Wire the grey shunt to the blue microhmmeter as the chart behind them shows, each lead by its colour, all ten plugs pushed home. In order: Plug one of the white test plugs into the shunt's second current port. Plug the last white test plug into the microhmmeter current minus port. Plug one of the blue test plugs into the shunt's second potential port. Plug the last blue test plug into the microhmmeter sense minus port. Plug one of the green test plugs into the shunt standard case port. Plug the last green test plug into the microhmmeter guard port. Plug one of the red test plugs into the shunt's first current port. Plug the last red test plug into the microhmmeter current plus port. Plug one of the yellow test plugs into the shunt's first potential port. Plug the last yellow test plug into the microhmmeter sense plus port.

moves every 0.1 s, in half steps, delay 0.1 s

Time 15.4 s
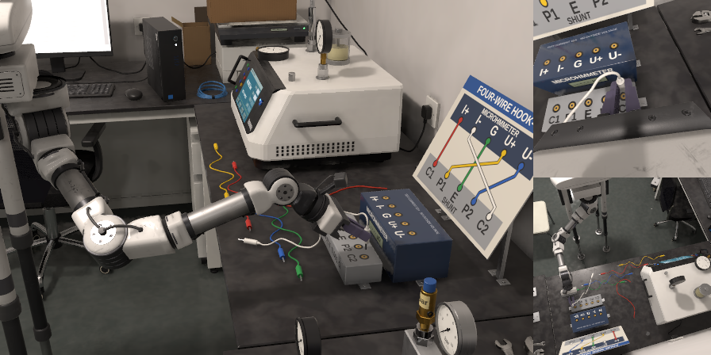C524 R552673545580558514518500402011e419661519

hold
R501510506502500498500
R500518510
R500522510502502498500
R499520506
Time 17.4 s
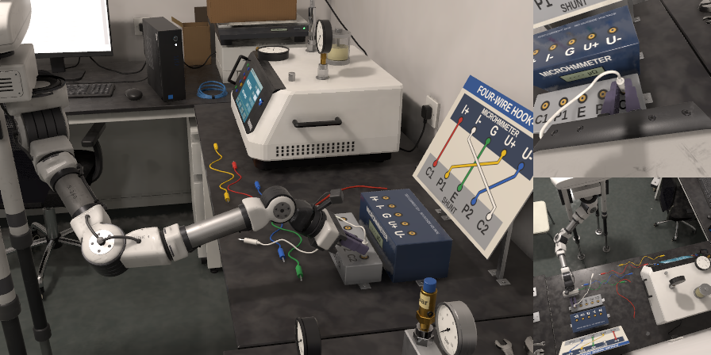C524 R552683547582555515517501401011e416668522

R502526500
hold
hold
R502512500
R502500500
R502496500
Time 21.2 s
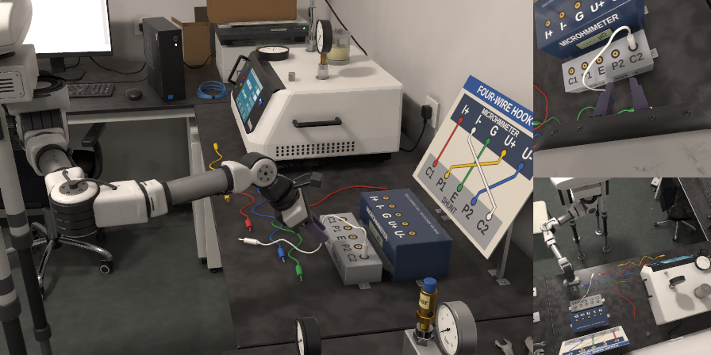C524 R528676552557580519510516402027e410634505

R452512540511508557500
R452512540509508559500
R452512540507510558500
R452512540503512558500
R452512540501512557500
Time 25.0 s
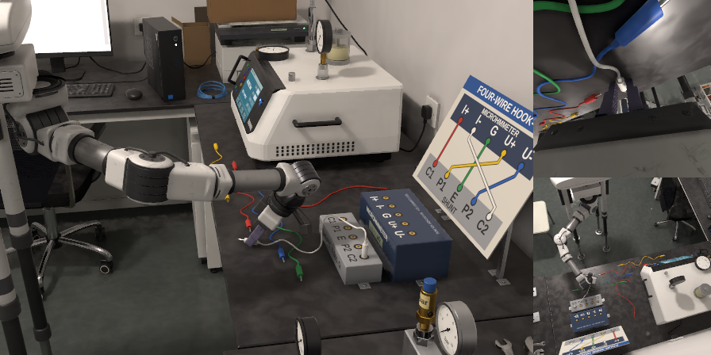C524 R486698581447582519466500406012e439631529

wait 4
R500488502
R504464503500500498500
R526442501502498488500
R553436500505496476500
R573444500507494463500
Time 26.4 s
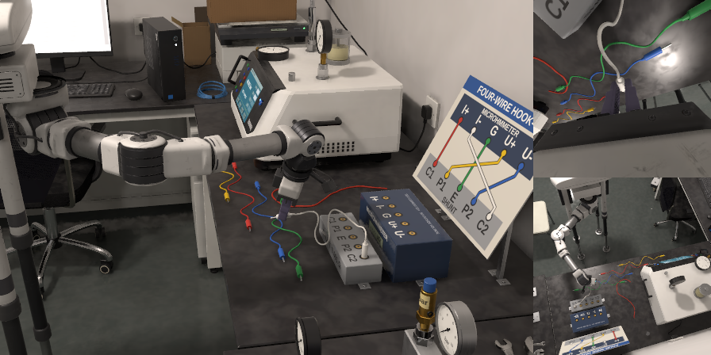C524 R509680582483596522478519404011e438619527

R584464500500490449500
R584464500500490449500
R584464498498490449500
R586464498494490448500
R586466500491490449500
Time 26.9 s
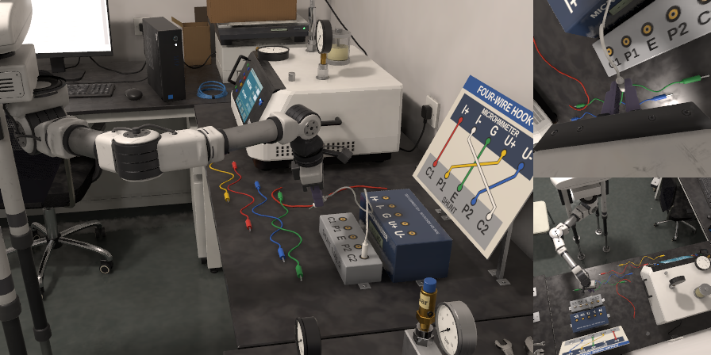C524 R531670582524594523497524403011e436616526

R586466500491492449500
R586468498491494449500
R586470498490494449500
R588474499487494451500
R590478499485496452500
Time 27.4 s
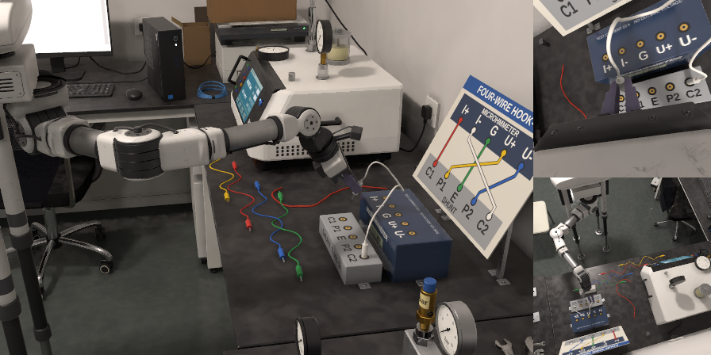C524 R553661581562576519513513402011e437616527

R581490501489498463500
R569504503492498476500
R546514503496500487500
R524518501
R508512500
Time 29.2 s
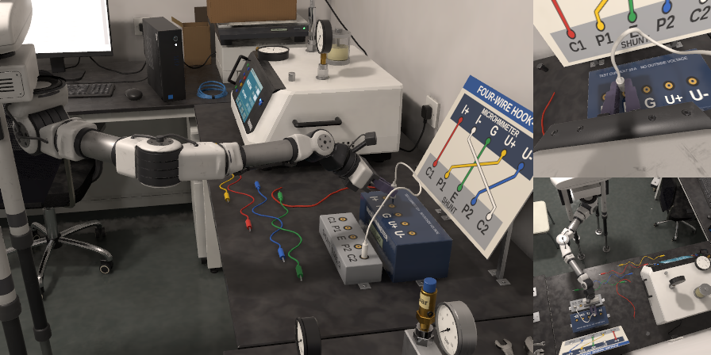C524 R573666584581557515518499402011e444625536

R500512500
R500510498
R500512500
R502512500
R502508500
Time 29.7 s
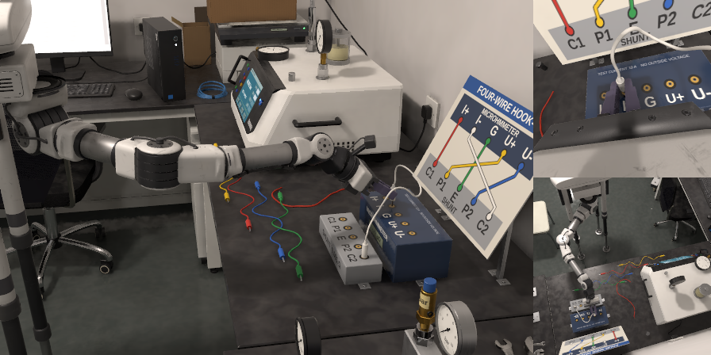C524 R572668584581557515518499402011e444626535

hold
hold
R502514500
R502524500
R502532500
R502532500
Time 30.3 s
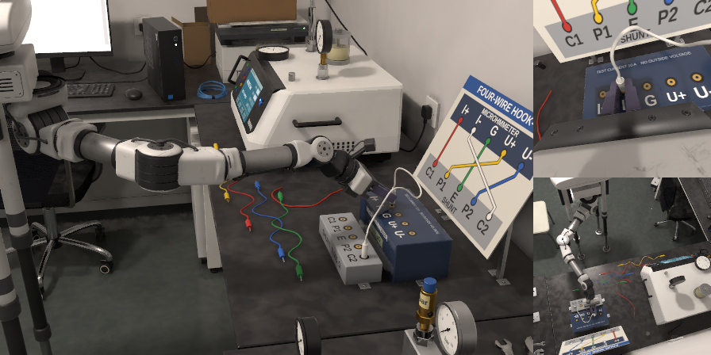C524 R573670584581556515518499402011e444627536

R502534500
R502532500
R502526500
hold
hold
R502512500
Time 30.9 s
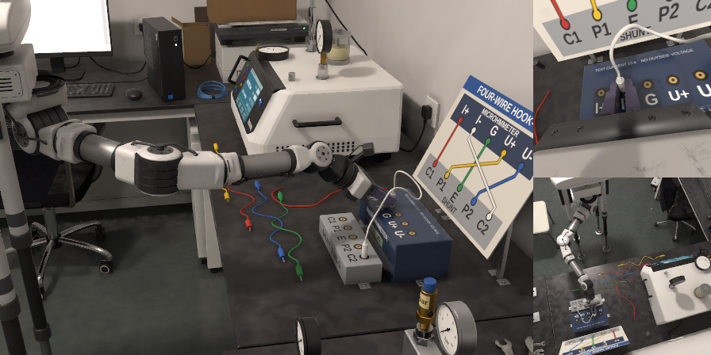C524 R573671584582555515519499402011e444629535

R502500500
R502496500
hold
hold
R500496500
R500496500500500500516
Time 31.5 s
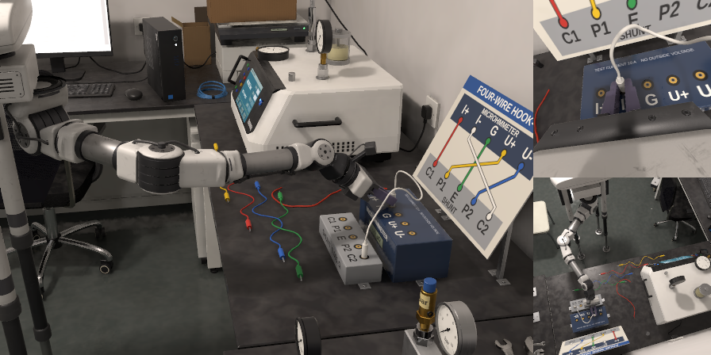C524 R573671584581557515518499402011e444628536

hold
hold
hold
hold
hold
hold
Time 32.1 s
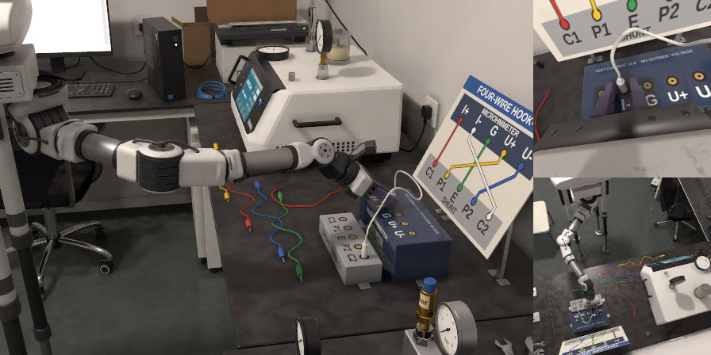C524 R573670584581557515518499402027e444628536

hold
R480488496
R457472492
R431450487
R413438485
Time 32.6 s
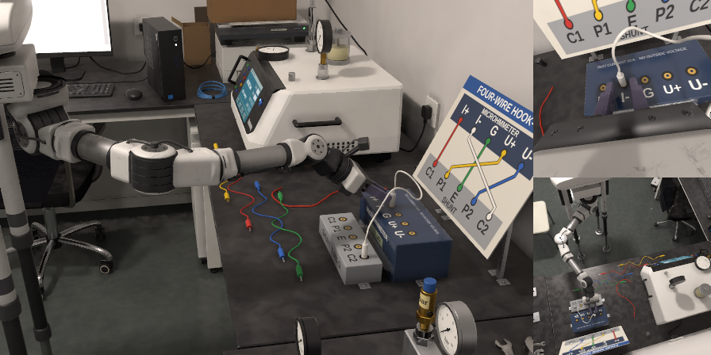C524 R567667583581557515518499402027e441626532

R399432483e433452428
R392430481498500502500
R388434478491498502500
R389450474480494506500
R404480471456488516500
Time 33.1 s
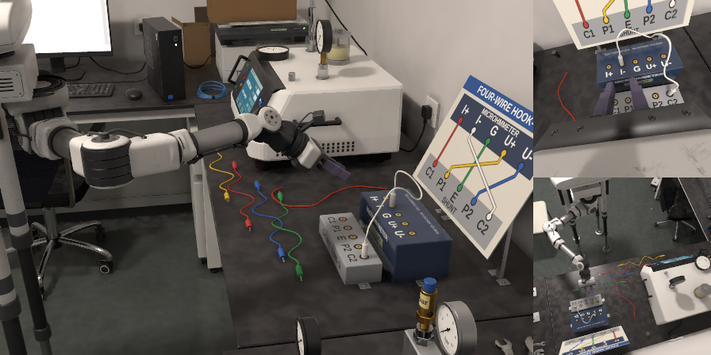C524 R540649578581558513519495402027e424615514

R425510469436480524500e475396512
R445532471426474533500e503414529
R459544470426470537500e523462531
R468550474429468541500e537500528
R474554475432466544500e544496537
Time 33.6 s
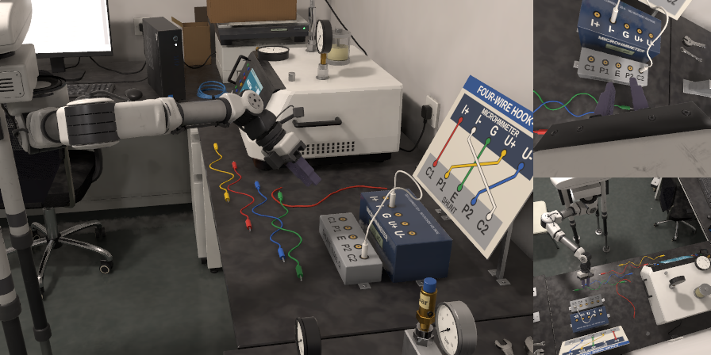C524 R524655570564576489545451425027e419596515

R478554477438464549500e548486546
R482554476441464552500e551510542
R484558477447462555500e554522545
R484562477452462560500e553518551
R486558477457462563500
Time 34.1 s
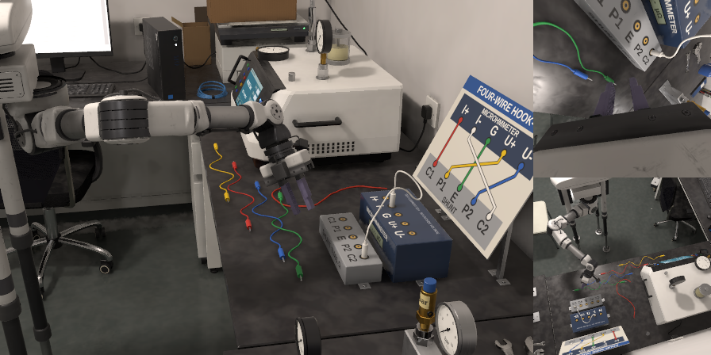C524 R519668564538585464582451470027e431598525

R488558479463462564500
R490554480471468555500
R493548482479476543500
R497536485489486526500
R498524489
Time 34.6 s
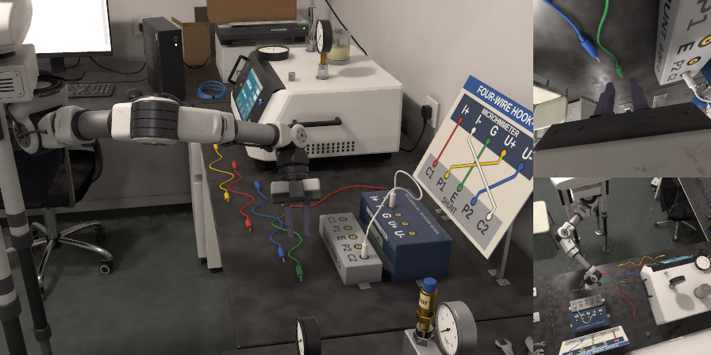C524 R516683558507583444600498509027e443604539

R499512494
hold
hold
hold
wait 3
R501516484
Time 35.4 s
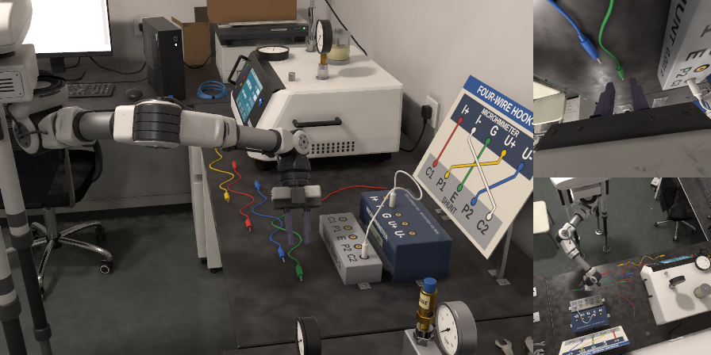C524 R516686557506582443599500510027e444606539

R500532467502500500500
R501540464
R501534472
R498532477
R500530480
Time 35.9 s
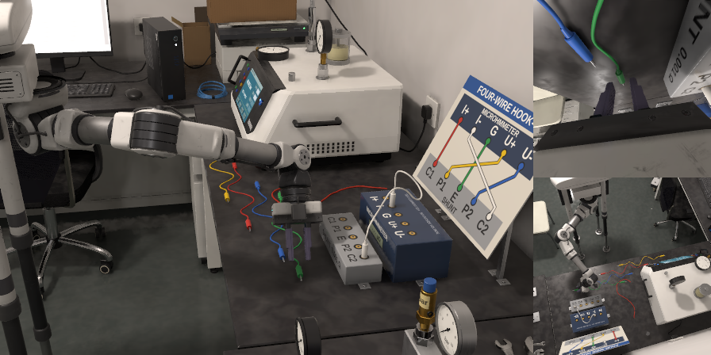C524 R516693550506583444599500510027e443609537

R501528486
R500524492
R498514498
R500506500
R500506500500500500473
hold
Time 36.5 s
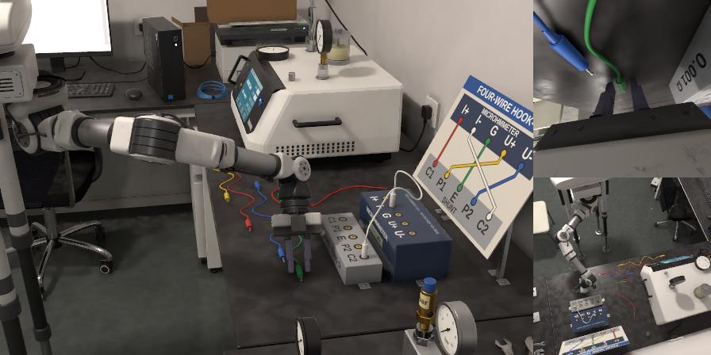C524 R516698548506583444599500510027e443613536

hold
hold
hold
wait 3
R502484498
R498462500
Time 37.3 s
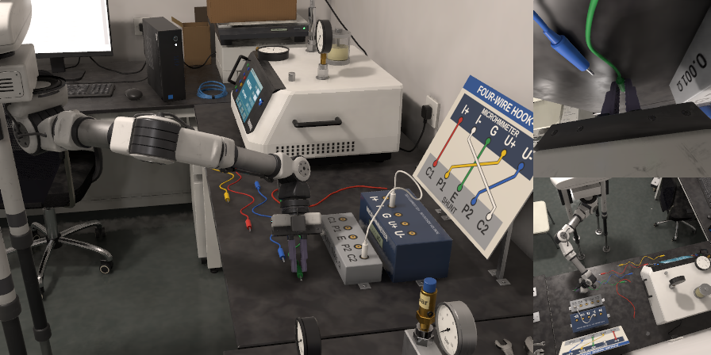C524 R516698548506583444599500510011e443613536

R480436500502506500500
R455428501502516500500
R426446504502530500500
R399476507500542502500
R391512507498546502500e477502471
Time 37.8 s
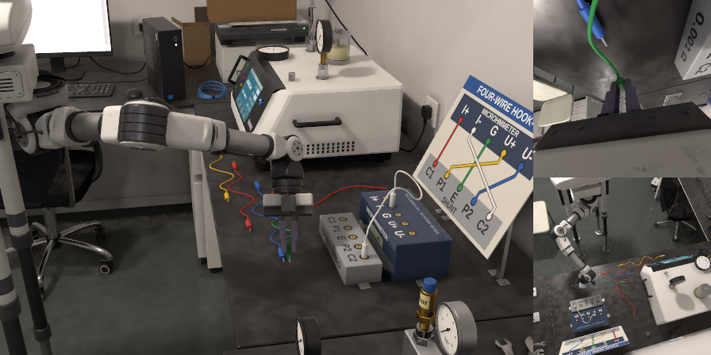C524 R507685548500583445600499499011e438603532

R399538507498544502500
R430556505500530502500
R463560503500516502500
R485550501
R496532501500500500516
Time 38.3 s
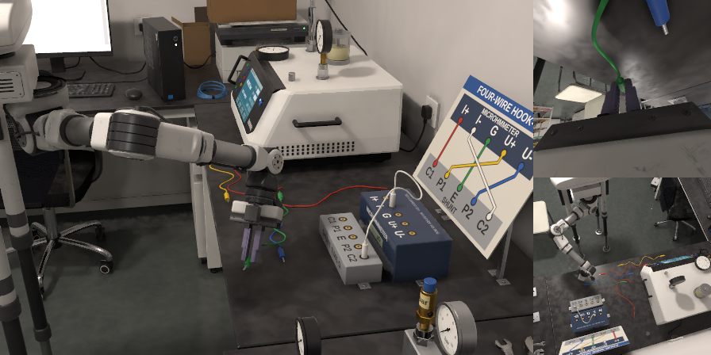C524 R487694550483583446595500470011e435607526

R498514500
hold
hold
hold
hold
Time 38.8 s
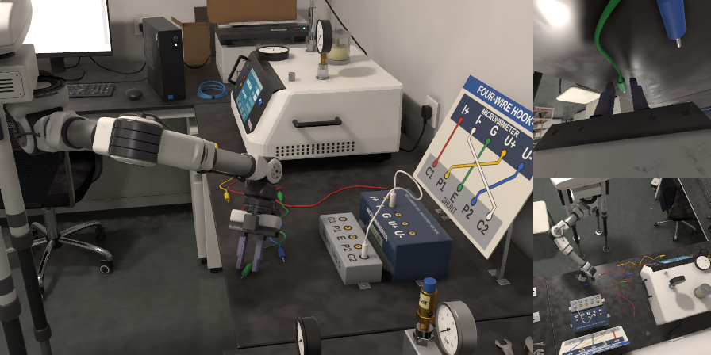C524 R486698550483583446595500470027e436609526

hold
hold
R506480513
R508462530500504498500
R509458559506518491500
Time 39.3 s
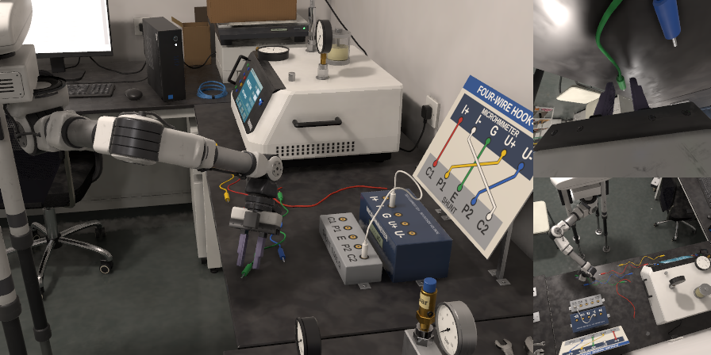C524 R487696551483583447595500470027e436609527

R508468583510536482500
R506478595514554472500
R504486596518566469500
R504490596520574469500
R504492596521578474500
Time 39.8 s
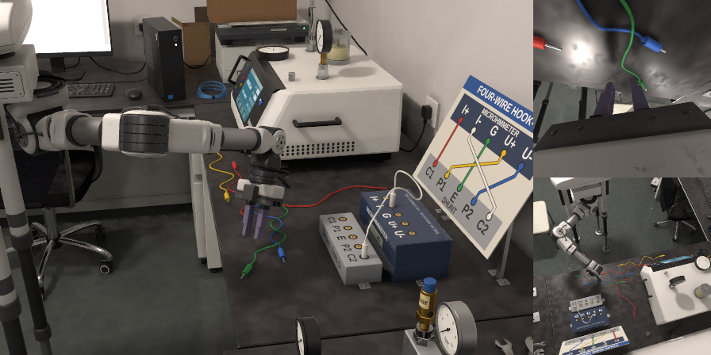C524 R488689574482592464573488432027e439607531

R504494596521580478500
R502494594520580483500
R502494596521580488500
R502496596522582492500e509526506
R504494595523582498500
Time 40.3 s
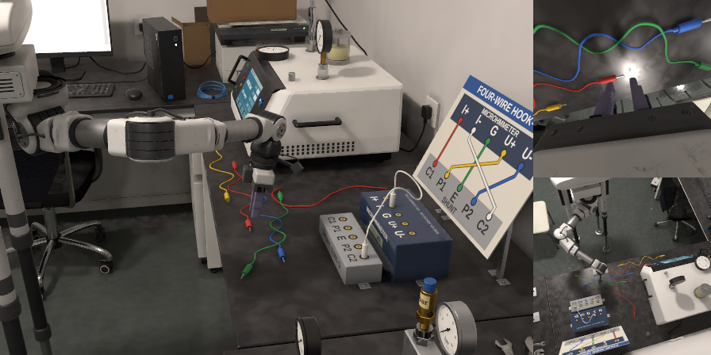C524 R489687599483598495507496400027e441611533

R504494595522582502500
R504494595521582506500
R502494596522580510500
R502494596523580517500
R502494594524578521500
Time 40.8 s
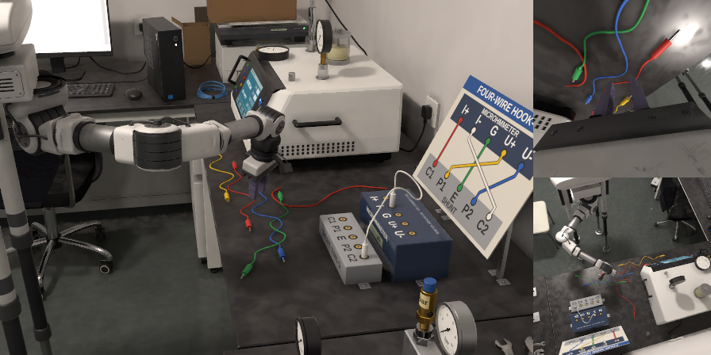C524 R489686621485596523444511418027e444616536

R502496594526576525500
R502496592525572529500
R502498584521560527500
R501502569516544521500
R499506547510524512500
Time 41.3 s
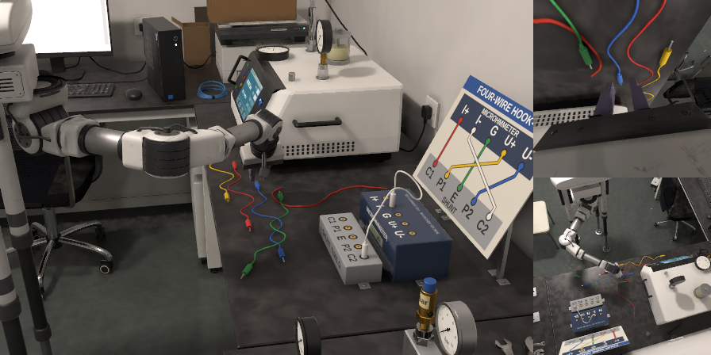C524 R490684647489584552403503475027e447622540

R499508528
R500504512500502500500
R501502504
R500500500500500500500
R500500500
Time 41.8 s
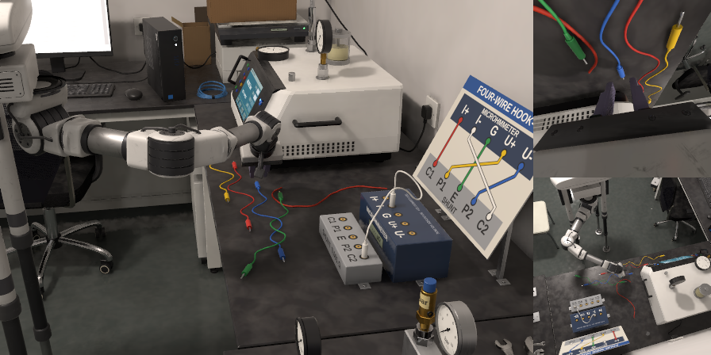C524 R490686653490583555402500482027e449623544

hold
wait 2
R499516516
R498534530
R498540532
R497534524500502500500
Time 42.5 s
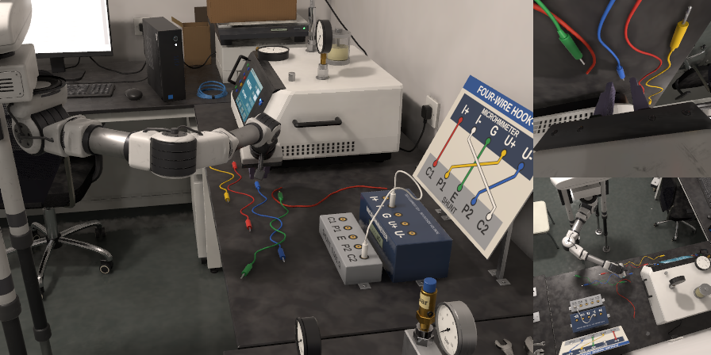C524 R490689656490583555402500482027e450625546

R498530520e507522518
R499532518
R498530512
R499524506
R500510502
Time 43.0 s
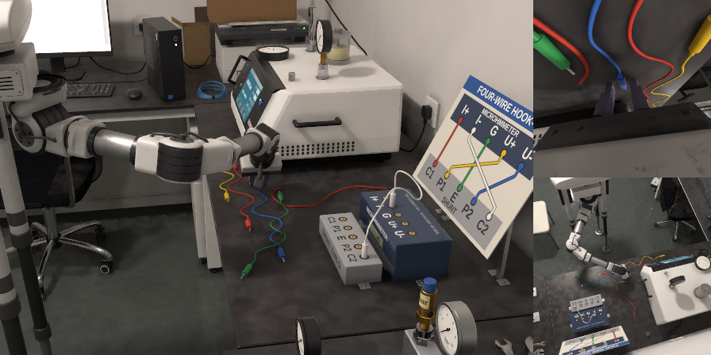C524 R489698661490583555401500483027e452630551

hold
hold
R500506500500500500473
hold
hold
hold
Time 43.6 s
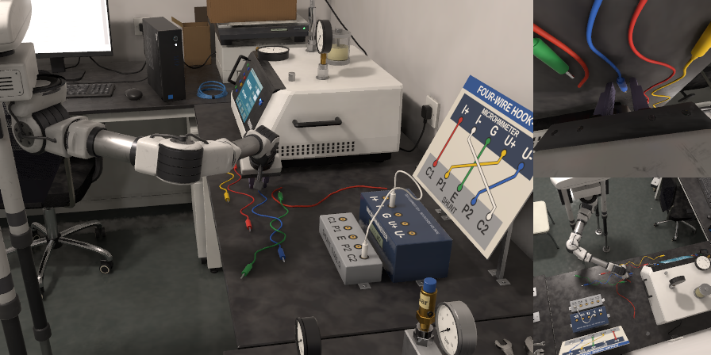C524 R489698661490582556401500483026e452631551

hold
hold
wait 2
R496482501
R490456498
R486424487498498498500
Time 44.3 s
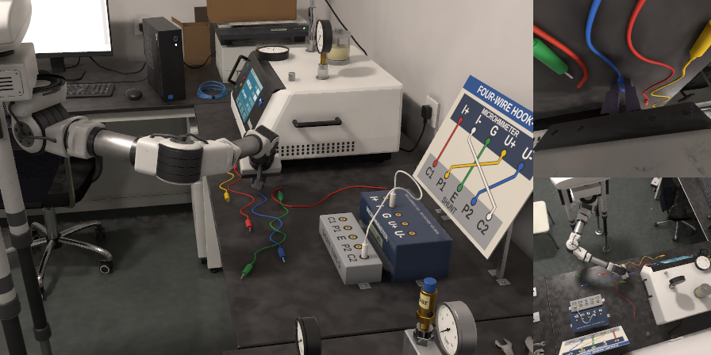C524 R488698661490583556401500483011e452630550

R490408468499496494500
R510420437498486477500
R530444410496476458500
R543464396492470447500e452476423
R547472393488468445500e449478429
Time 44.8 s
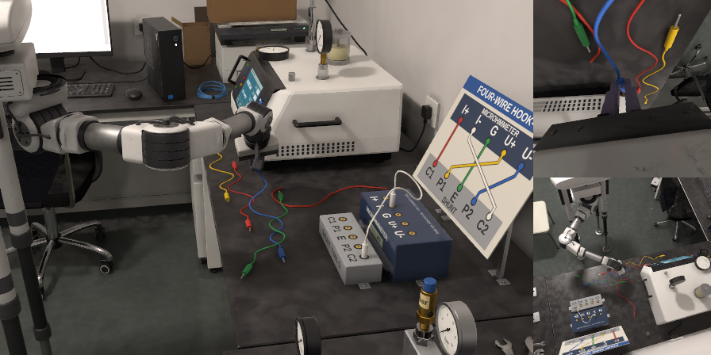C524 R490679649499584554405516474011e446617539

R551480394486468444500e447478435
R553482392482468446500e448480441
R553484392478468447500
R555486393476468446500
R555488393473470448500
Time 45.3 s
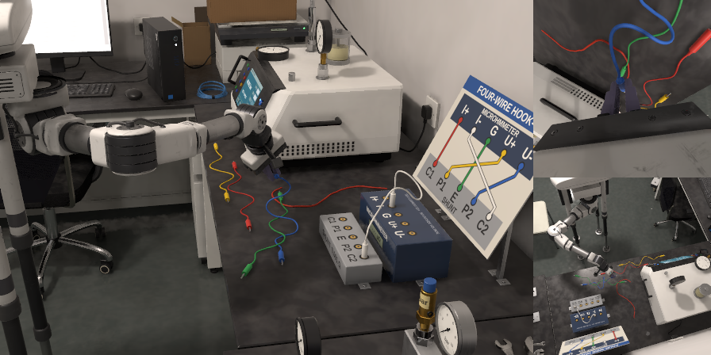C524 R503673621527585546434551445011e432612522

R555488393469470449500
R557490393467470451500
R557490393464472452500
R559490393460474454500
R561492394458474455500
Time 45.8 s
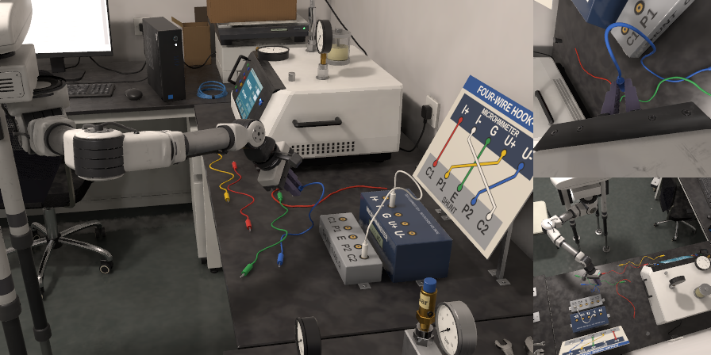C524 R518670593554577534479552417011e420610512

R565496395455476457500e478490488
R569498395455478459500
R574500400454482463500
R579508407457484467500
R576516433470490478500e526520513
